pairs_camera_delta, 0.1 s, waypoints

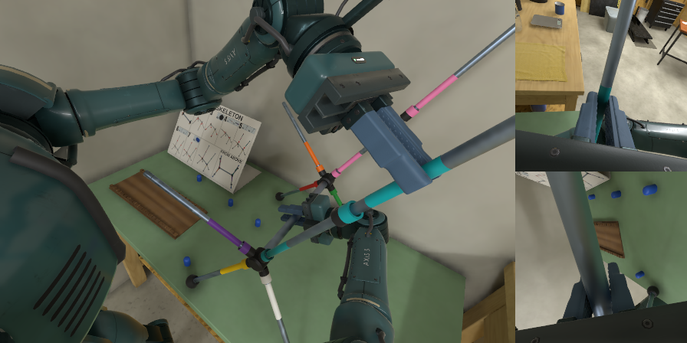R 71 108 624, -76 -3 65, 28 89 37, 18. L 133 1 204, 49 83 -28, -80 29 -53, 11. Base. Camera 677, 8 -78 -61

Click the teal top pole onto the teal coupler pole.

R: position x=+0 y=+6 z=+4 rotation rx=-0.5 ry=+0.5 rz=+0.3 grip=-18 | L: position x=-6 y=+8 z=+16 rotation rx=+0.0 ry=-0.7 rz=+0.2 grip=-11 | base forward=+0 left=+0 turn_left=+0.0
